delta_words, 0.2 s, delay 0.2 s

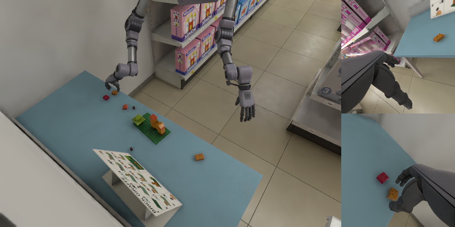R -442 1062 1058, -2 100 0, -94 -2 35, 54, tips 15 12 124, 24 81 125, 5 81 125, -11 40 66, -27 37 59. L 357 959 750, 0 100 0, -14 0 99, 96, tips 15 12 123, 26 -105 124, 5 -106 125, -16 -106 122, -40 -102 103. Base. Camera 1121, -3 79 61, 100 4 0

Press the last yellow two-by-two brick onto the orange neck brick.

R left 15 down 10 away 15 cw 3 open 1t500500500i500500500r500500500l500500499 L right 1 tipaway 0 B500500500
